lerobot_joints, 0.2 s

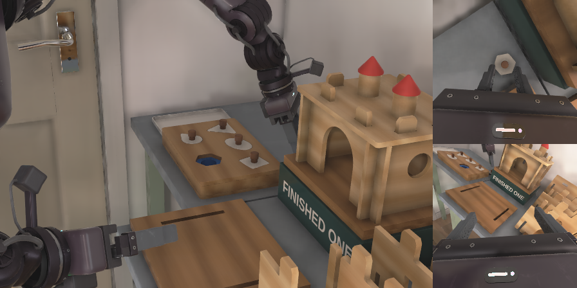R joints 11 86 -47 137 -1 8 -150, 391 -86 188, 44 85 -30, 85 -30 43, 110. L joints -52 116 17 89 -30 8 -67, 547 483 73, 39 -2 -92, -5 -100 0, 36. Torso joints 721. Base. Camera 631 -692 629, -20 88 -43, 97 22 1
{"right_j1.pos": 11.1, "right_j2.pos": 86.4, "right_j3.pos": -47.4, "right_j4.pos": 136.9, "right_j5.pos": -0.7, "right_j6.pos": 8.4, "right_j7.pos": -149.9, "right_grip.pos": 100, "left_j1.pos": -51.8, "left_j2.pos": 116.5, "left_j3.pos": 17.3, "left_j4.pos": 88.8, "left_j5.pos": -30.3, "left_j6.pos": 8.4, "left_j7.pos": -67.4, "left_grip.pos": 32, "t1.pos": 720.7, "forward.pos": 0.0, "left.pos": 0.0, "turn_left.pos": 0.0}

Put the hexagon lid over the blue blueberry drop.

{"right_j1.pos": 11.0, "right_j2.pos": 86.4, "right_j3.pos": -47.4, "right_j4.pos": 136.9, "right_j5.pos": -0.7, "right_j6.pos": 8.4, "right_j7.pos": -149.9, "right_grip.pos": 100, "left_j1.pos": -54.2, "left_j2.pos": 117.2, "left_j3.pos": 16.9, "left_j4.pos": 86.9, "left_j5.pos": -27.1, "left_j6.pos": 10.9, "left_j7.pos": -71.3, "left_grip.pos": 32, "t1.pos": 720.7, "forward.pos": 0.0, "left.pos": 0.0, "turn_left.pos": 0.0}
